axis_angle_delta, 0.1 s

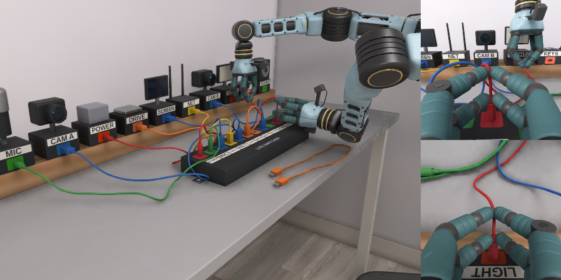R 610 -284 74, -7 4 -100, 53 85 0, 0, tips 18 -4 130, 19 10 130, -19 13 130, -19 -5 128. L 508 -105 91, 84 -53 9, -53 -85 -4, 1, tips 19 7 131, 19 -10 130, -19 -8 129, -19 9 130. Base. Camera 595 1049 369, 9 -94 -32, -99 -10 0

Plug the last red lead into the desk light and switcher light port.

right position: 0.2 -0.1 -0.1; rotation: -0.27 -0.86 -0.43 0.5; gripper: 2.4; thumb: 0.0 -2.0 0.1; index: 0.0 1.1 0.1; middle: 0.0 0.7 0.1; ring: 0.0 -1.8 0.3
left position: 0.1 0.0 -0.2; rotation: 0.60 0.80 0.01 0.9; gripper: 2.2; thumb: 0.0 1.5 -0.1; index: 0.0 -1.1 0.1; middle: 0.0 -1.3 0.2; ring: 0.0 1.2 0.2
base: 0.0 0.0 0.0
